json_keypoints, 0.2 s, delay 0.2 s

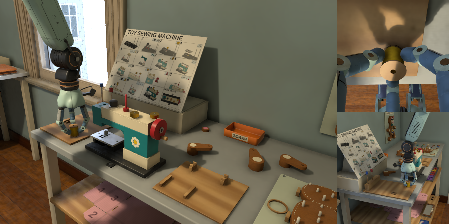R 402 38 26, 0 0 -100, -51 -86 0, 25, tips 0 -20 146, 18 10 146, -18 10 146. Base. Camera -86 -706 435, 76 53 -37, 59 -81 5
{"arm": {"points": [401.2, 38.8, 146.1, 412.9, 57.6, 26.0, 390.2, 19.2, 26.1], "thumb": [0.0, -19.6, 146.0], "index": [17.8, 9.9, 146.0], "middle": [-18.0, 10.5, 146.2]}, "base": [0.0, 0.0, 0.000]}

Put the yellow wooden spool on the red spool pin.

{"arm": {"points": [401.2, 38.8, 152.0, 409.1, 51.1, 32.0, 394.0, 25.7, 32.1], "thumb": [0.0, -11.1, 142.0], "index": [6.3, 3.3, 140.1], "middle": [-6.3, 3.5, 140.2]}, "base": [0.0, 0.1, 0.000]}
